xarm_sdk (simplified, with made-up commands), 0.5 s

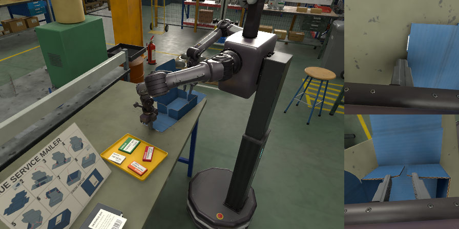R 444 -105 945, 13 0 -99, -99 -2 -13, 38. L 428 313 878, 0 -11 -99, 3 -99 11, 0. Base. Camera -308 1118 1742, 48 -66 -58, -80 -60 3
right.set_servo_cartesian([444.2, -104.8, 944.9, -172.3, -0.2, -88.7])
right.set_gripper_position(296)
left.set_servo_cartesian([428.2, 312.7, 877.5, 173.7, 0.3, 1.7])
left.set_gripper_position(0)
base.move(0.0, 0.0, 0.0)

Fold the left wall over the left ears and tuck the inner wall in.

right.set_servo_cartesian([442.1, -106.1, 936.3, -173.1, -0.2, -88.6])
right.set_gripper_position(303)
left.set_servo_cartesian([430.0, 301.8, 908.9, 150.1, 0.0, 1.6])
